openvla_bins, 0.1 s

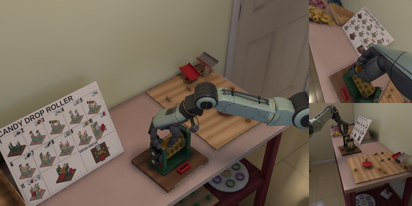R 36 140 1648, -1 76 65, -96 -19 21, 15, tips 16 40 148, 33 74 150, 8 74 149, -14 52 67. Base. Camera 1358, 0 -75 -66

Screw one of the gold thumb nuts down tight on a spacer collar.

128 128 128 128 128 128 34 129 127 128 129 129 128 127 129 128 128 128 128 128 128 128
